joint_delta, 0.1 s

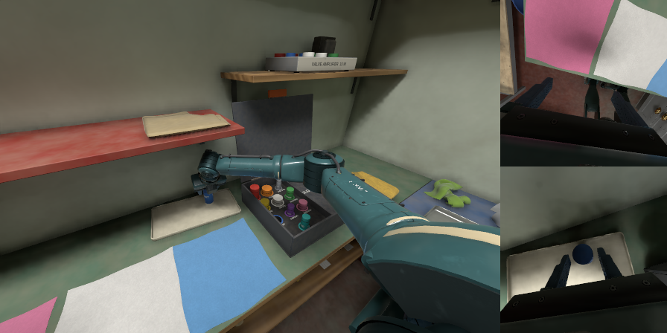R joints 80 34 -88 77 54 -64 -121, 664 -218 71, 56 -8 -82, -14 -99 0, 51. L joints 110 70 -91 129 -73 100 -120, 330 269 210, 0 0 -100, 0 -100 0, 110. Torso joints 366. Base. Head -33 30. Camera 105 -49 497, 73 -47 -50, -55 -84 0

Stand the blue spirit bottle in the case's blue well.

R497486502467504512484500 E500501
